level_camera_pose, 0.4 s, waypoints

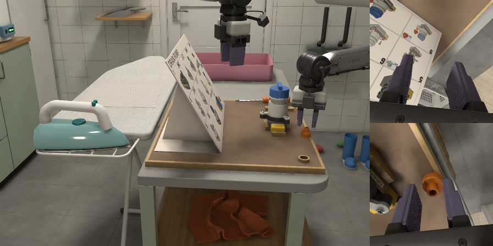R 368 458 1128, 0 100 0, 93 0 -38, 30. L 125 245 1061, 0 100 0, 33 0 -95, 46. Base. Camera 523, -1 38 93, 100 1 0
R592614532500600500593500462030 L531561515500600500533500405046 B500500500

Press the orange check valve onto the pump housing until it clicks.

R591619531500600500593500462027 L531561515499600501533501405046
